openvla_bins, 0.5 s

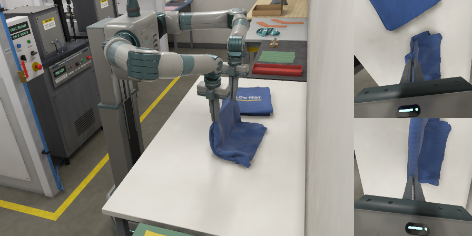R 167 1 1390, 12 82 56, 87 18 -46, 4. L 270 -99 1552, 2 91 41, 87 19 -45, 6. Base. Camera 1687, -7 -87 -49

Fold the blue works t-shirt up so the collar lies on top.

154 104 101 128 137 132 0 164 107 97 128 137 134 14 128 128 128
